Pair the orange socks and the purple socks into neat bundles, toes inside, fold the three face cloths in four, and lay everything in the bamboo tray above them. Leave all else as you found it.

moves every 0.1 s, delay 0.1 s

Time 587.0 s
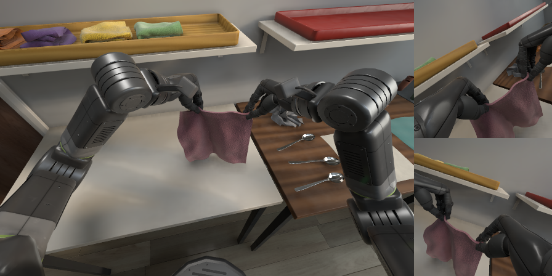C547 R528570337458588523491471595000t517538626i523551626m509551627r488547622l472549609e593598279 L493570342531593520469530410000t514459625i520448626m505449626r488453622l472451610e412585304 E508542

R499492497499500501500 L499492496498499501500
L500496498
hold
hold
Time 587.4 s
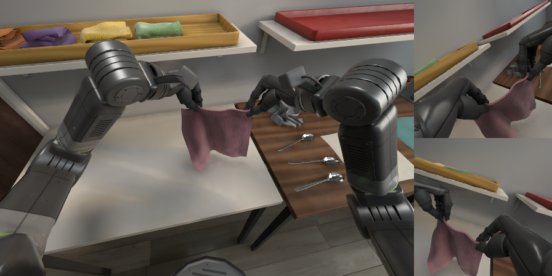C547 R528569336457588522491472596000t517538626i523551626m509551627r488547622l472549609e593597280 L493569341530594519470528409000t514459625i520448626m505449626r488453622l472451610e413584305 E508542

hold
hold
hold
hold
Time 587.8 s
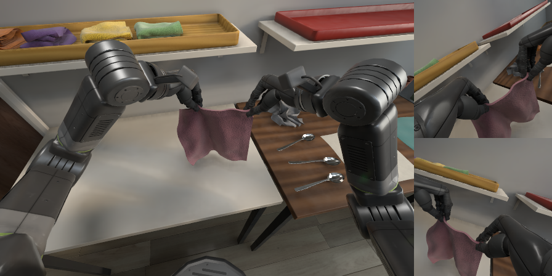C547 R528569336457588522491472596000t517538626i523551626m509551627r488547622l472549609e593597280 L493569341530594519470528409000t514459625i520448626m505449626r488453622l472451610e413584305 E508542

hold
hold
hold
hold
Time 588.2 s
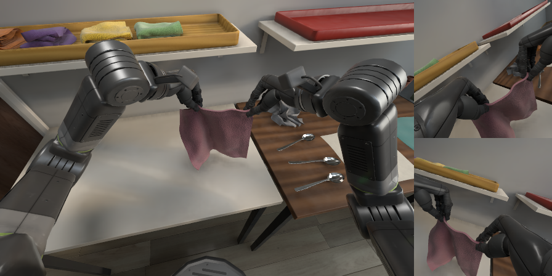C547 R528569336457588522491472596000t517538626i523551626m509551627r488547622l472549609e593597280 L493569341530594519470528409000t514459625i520448626m505449626r488453622l472451610e413584305 E508542

hold
hold
hold
hold
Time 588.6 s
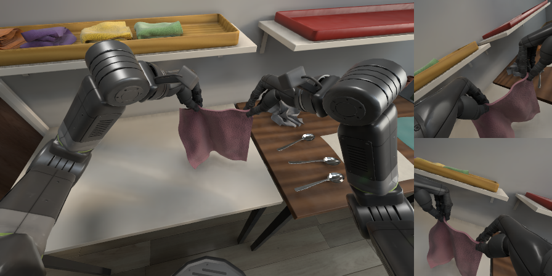C547 R528569336457588522491472596000t517538626i523551626m509551627r488547622l472549609e593597280 L493569341530594519470528409000t514459625i520448626m505449626r488453622l472451610e413584305 E508542

hold
hold
hold
hold
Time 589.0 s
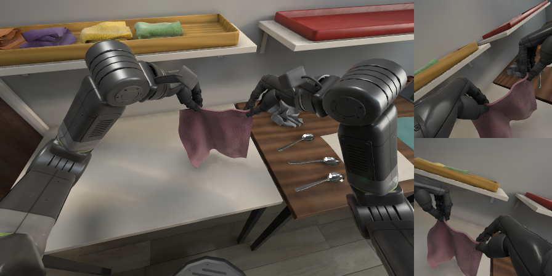C547 R528569336457588522491472596000t517538626i523551626m509551627r488547622l472549609e593597280 L493569341530594519470528409000t514459625i520448626m505449626r488453622l472451610e413584305 E508542

hold
hold
hold
hold
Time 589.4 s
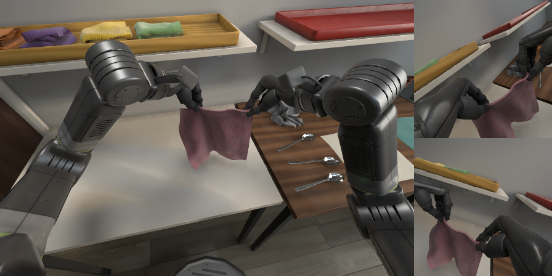C547 R528569336457588522491472596000t517538626i523551626m509551627r488547622l472549609e593597280 L493569341530594519470528409000t514459625i520448626m505449626r488453622l472451610e413584305 E508542

hold
hold
hold
hold
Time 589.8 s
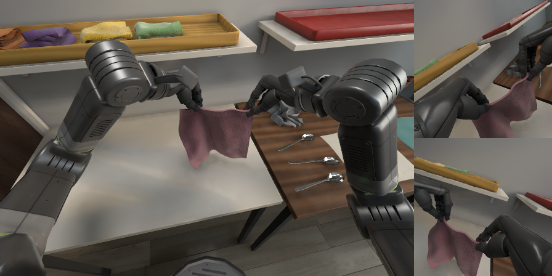C547 R528569336457588522491472596000t517538626i523551626m509551627r488547622l472549609e593597280 L493569341530594519470528409000t514459625i520448626m505449626r488453622l472451610e413584305 E508542

hold
hold
hold
hold
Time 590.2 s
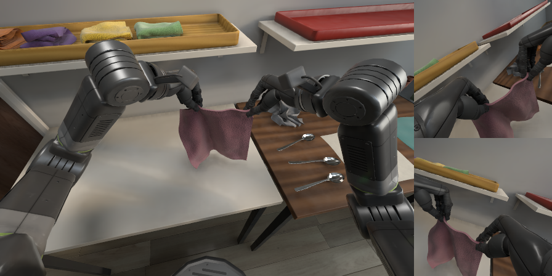C547 R528569336457588522491472596000t517538626i523551626m509551627r488547622l472549609e593597280 L493569341530594519470528409000t514459625i520448626m505449626r488453622l472451610e413584305 E508542

hold
hold
hold
hold
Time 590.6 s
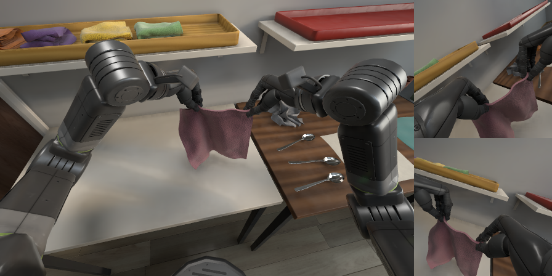C547 R528569336457588522491472596000t517538626i523551626m509551627r488547622l472549609e593597280 L493569341530594519470528409000t514459625i520448626m505449626r488453622l472451610e413584305 E508542

hold
hold
hold
hold
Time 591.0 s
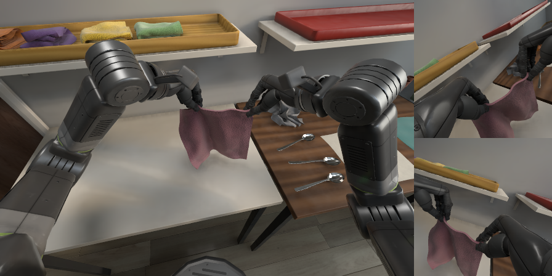C547 R528569336457588522491472596000t517538626i523551626m509551627r488547622l472549609e593597280 L493569341530594519470528409000t514459625i520448626m505449626r488453622l472451610e413584305 E508542

hold
hold
hold
hold
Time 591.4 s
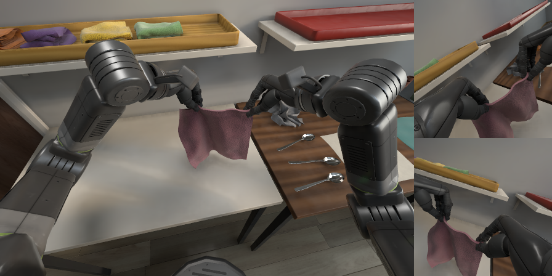C547 R528569336457588522491472596000t517538626i523551626m509551627r488547622l472549609e593597280 L493569341530594519470528409000t514459625i520448626m505449626r488453622l472451610e413584305 E508542

hold
hold
hold
hold
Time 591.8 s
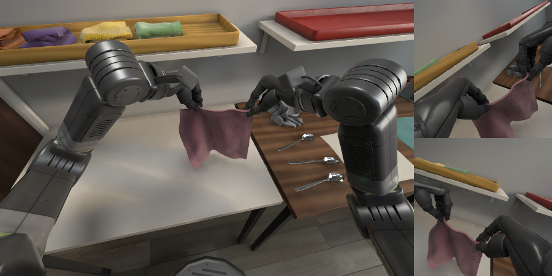C547 R528569336457588522491472596000t517538626i523551626m509551627r488547622l472549609e593597280 L493569341530594519470528409000t514459625i520448626m505449626r488453622l472451610e413584305 E508542

hold
B497501500
B487504500
B473509500
B459514500
R496496493 B451517500
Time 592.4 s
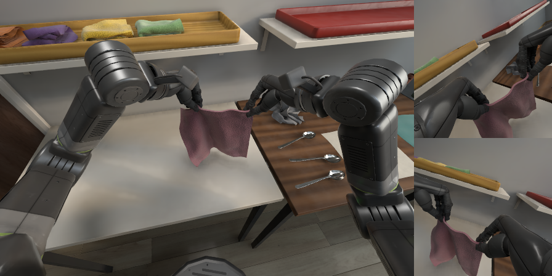C548 R528569335457588521491472596000t517538626i523551626m509551627r488547622l472549609e590596276 L493569340529594519470527409000t514459625i520448626m505449626r488453622l472451610e411583301 E508542

B450517500
B457515500
R502502505499500500500 B469511500
B485505500
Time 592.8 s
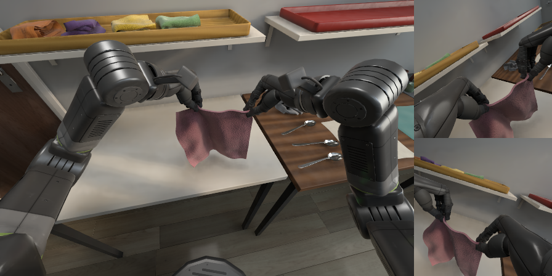C547 R528568337457588522491471595000t517538626i523551626m509551627r488547622l472549609e593597281 L493568342530593520470529409000t514459625i520448626m505449626r488453622l472451610e413584306 E508542

hold
hold
R502500501
hold
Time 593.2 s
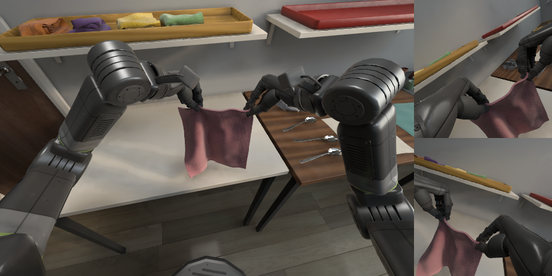C548 R528569336457588521491473596000t517538626i523551626m509551627r488547622l472549609e592597280 L493569341530594519470528409000t514459625i520448626m505449626r488453622l472451610e413584305 E508542

hold
hold
hold
hold
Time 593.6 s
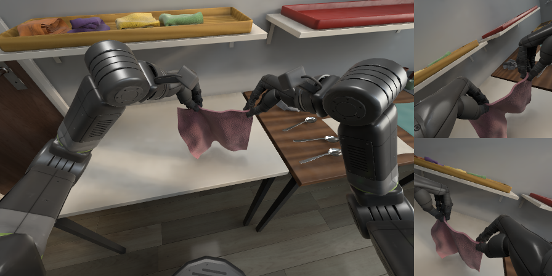C547 R528568336457588522491472596000t517538626i523551626m509551627r488547622l472549609e593597281 L493568341530594519470528409000t514459625i520448626m505449626r488453622l472451610e413584306 E508542

hold
hold
L500498498
hold
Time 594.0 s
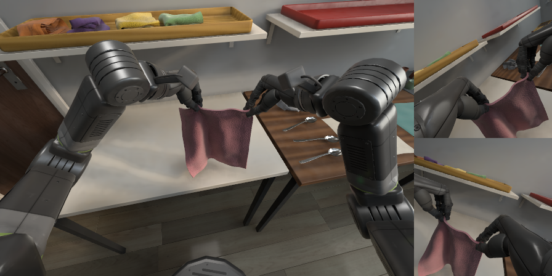C547 R528569336457588521491472596000t517538626i523551626m509551627r488547622l472549609e593597280 L493569341530594519470528409000t514459625i520448626m505449626r488453622l472451610e413584305 E508542

hold
hold
hold
hold
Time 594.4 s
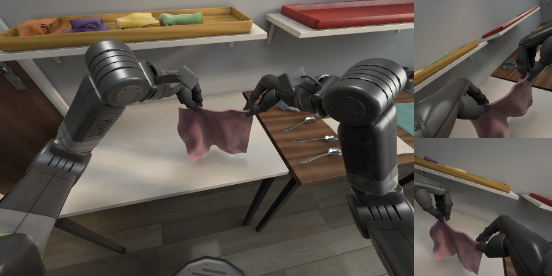C547 R528569336457588521491472596000t517538626i523551626m509551627r488547622l472549609e593597280 L493568341530594519470528409000t514459625i520448626m505449626r488453622l472451610e413584305 E508542

hold
hold
hold
hold
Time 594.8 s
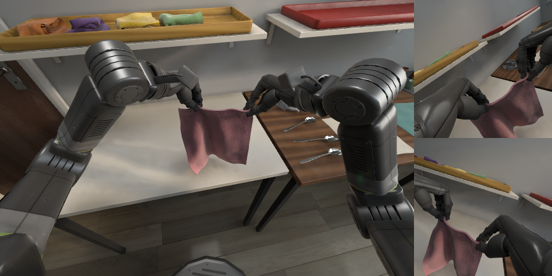C547 R528569336457588521491472596000t517538626i523551626m509551627r488547622l472549609e593597280 L493568341530594519470528409000t514459625i520448626m505449626r488453622l472451610e413584305 E508542

hold
hold
hold
hold
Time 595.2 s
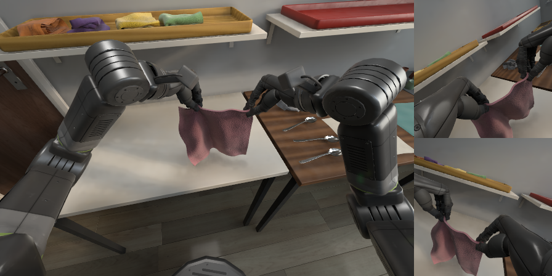C547 R528569336457588521491472596000t517538626i523551626m509551627r488547622l472549609e593597280 L493568341530594519470528409000t514459625i520448626m505449626r488453622l472451610e413584305 E508542

hold
hold
hold
hold
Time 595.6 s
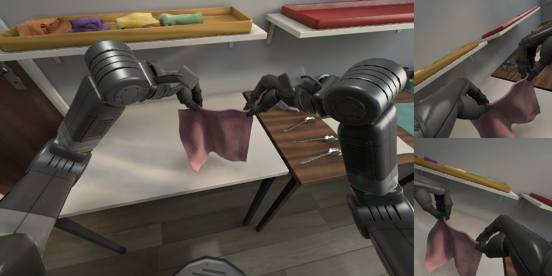C547 R528569336457588521491472596000t517538626i523551626m509551627r488547622l472549609e593597280 L493568341530594519470528409000t514459625i520448626m505449626r488453622l472451610e413584305 E508542

hold
hold
hold
hold
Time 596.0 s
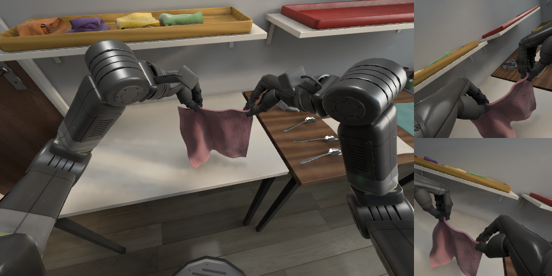C547 R528569336457588521491472596000t517538626i523551626m509551627r488547622l472549609e593597280 L493568341530594519470528409000t514459625i520448626m505449626r488453622l472451610e413584305 E508542

hold
hold
hold
hold
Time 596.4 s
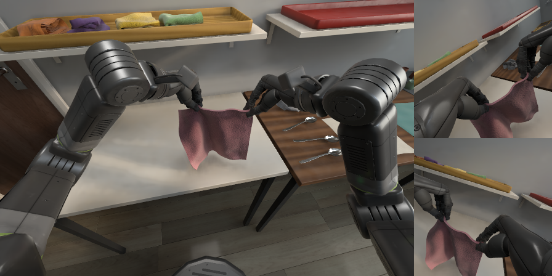C547 R528569336457588521491472596000t517538626i523551626m509551627r488547622l472549609e593597280 L493568341530594519470528409000t514459625i520448626m505449626r488453622l472451610e413584305 E508542

hold
hold
hold
hold
